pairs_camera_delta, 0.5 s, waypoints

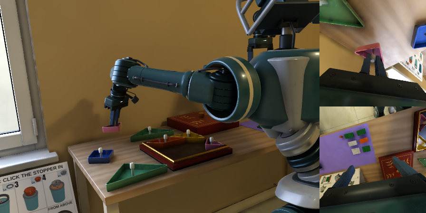R 467 -196 1263, 6 98 20, -88 15 -46, 110. L -208 68 1235, -19 92 35, -53 20 -82, 14. Base. Camera 404, -6 -98 -20

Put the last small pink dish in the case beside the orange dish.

R: position x=+0 y=+0 z=+0 | L: position x=+179 y=-4 z=-73 rotation rx=+0.1 ry=+7.4 rz=+1.6 grip=-14 | base forward=+0 left=+0 turn_left=+0.0
